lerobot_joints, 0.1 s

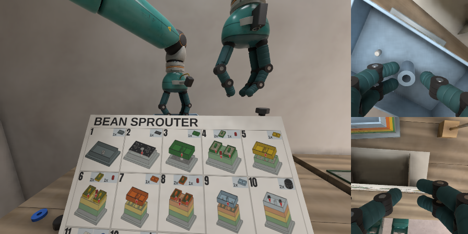R joints 106 55 -68 95 -76 99 -31, 471 -123 322, 0 -1 -100, 11 -99 0, 18, tips 0 -18 146, 12 17 146, -12 17 146. L joints 116 23 -104 44 -58 80 164, 604 24 230, 2 -1 -100, -55 83 -1, 26, tips 0 22 145, 12 -21 146, -12 -21 146. Torso joints 469. Base. Camera 201 4 313, 98 5 -20, 5 -100 0
{"right_j1.pos": 106.4, "right_j2.pos": 54.6, "right_j3.pos": -68.4, "right_j4.pos": 94.7, "right_j5.pos": -75.8, "right_j6.pos": 99.3, "right_j7.pos": -31.2, "right_grip.pos": 14, "right_thumb_x.pos": 0.0, "right_thumb_y.pos": -18.3, "right_thumb_z.pos": 145.7, "right_index_x.pos": 11.5, "right_index_y.pos": 16.9, "right_index_z.pos": 146.4, "right_middle_x.pos": -11.5, "right_middle_y.pos": 16.9, "right_middle_z.pos": 146.3, "left_j1.pos": 116.3, "left_j2.pos": 22.8, "left_j3.pos": -104.3, "left_j4.pos": 44.4, "left_j5.pos": -58.3, "left_j6.pos": 79.9, "left_j7.pos": 163.8, "left_grip.pos": 20, "left_thumb_x.pos": 0.0, "left_thumb_y.pos": 21.7, "left_thumb_z.pos": 145.3, "left_index_x.pos": 11.5, "left_index_y.pos": -20.8, "left_index_z.pos": 146.3, "left_middle_x.pos": -11.5, "left_middle_y.pos": -21.4, "left_middle_z.pos": 146.3, "t1.pos": 468.5, "forward.pos": 0.0, "left.pos": 0.0, "turn_left.pos": 0.0}

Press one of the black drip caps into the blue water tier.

{"right_j1.pos": 106.6, "right_j2.pos": 51.9, "right_j3.pos": -68.4, "right_j4.pos": 98.6, "right_j5.pos": -75.6, "right_j6.pos": 98.1, "right_j7.pos": -26.3, "right_grip.pos": 31, "right_thumb_x.pos": 0.0, "right_thumb_y.pos": -28.4, "right_thumb_z.pos": 144.8, "right_index_x.pos": 11.5, "right_index_y.pos": 27.5, "right_index_z.pos": 146.3, "right_middle_x.pos": -11.5, "right_middle_y.pos": 27.6, "right_middle_z.pos": 146.2, "left_j1.pos": 118.6, "left_j2.pos": 26.2, "left_j3.pos": -103.8, "left_j4.pos": 47.6, "left_j5.pos": -57.8, "left_j6.pos": 81.4, "left_j7.pos": 164.1, "left_grip.pos": 21, "left_thumb_x.pos": 0.0, "left_thumb_y.pos": 21.3, "left_thumb_z.pos": 145.5, "left_index_x.pos": 11.5, "left_index_y.pos": -20.7, "left_index_z.pos": 146.2, "left_middle_x.pos": -11.5, "left_middle_y.pos": -21.2, "left_middle_z.pos": 146.3, "t1.pos": 468.7, "forward.pos": 0.0, "left.pos": 0.0, "turn_left.pos": 0.0}
